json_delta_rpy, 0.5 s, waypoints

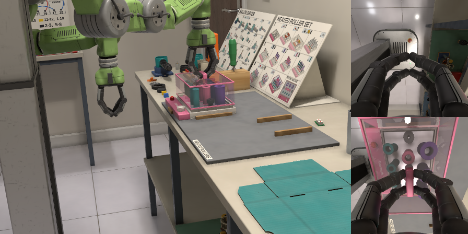R 451 186 909, 0 0 -100, 100 0 0, 7, tips 18 -11 146, 18 12 146, -18 12 146, -18 -11 146. L 142 184 815, -1 0 -100, 100 -3 -1, 0, tips 18 5 146, 18 -8 146, -18 -6 146, -18 7 146. Base. Camera 51 -1343 1245, 18 94 -29, 98 -21 -6

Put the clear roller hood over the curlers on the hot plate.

{"right": {"position": {"x": -0.3, "y": -0.5, "z": -11.9}, "grip": 0.00, "thumb": {"thumb_x": 0.0, "thumb_y": 25.1, "thumb_z": -14.0}, "index": {"index_x": 0.0, "index_y": -36.3, "index_z": -22.4}, "middle": {"middle_x": 0.0, "middle_y": -35.9, "middle_z": -23.0}, "ring": {"ring_x": 0.0, "ring_y": 35.8, "ring_z": -22.9}}, "left": {"position": {"x": 0.0, "y": -0.2, "z": 0.1}, "rotation": {"roll": -0.1, "pitch": 0.0, "yaw": 0.1}, "thumb": {"thumb_x": 0.0, "thumb_y": -2.7, "thumb_z": -1.2}, "index": {"index_x": 0.0, "index_y": 3.3, "index_z": -1.2}, "middle": {"middle_x": 0.0, "middle_y": 3.7, "middle_z": -1.2}, "ring": {"ring_x": 0.0, "ring_y": -3.9, "ring_z": -0.9}}, "base": {"forward": 0.0, "left": -0.1, "turn_left": 0.0}}
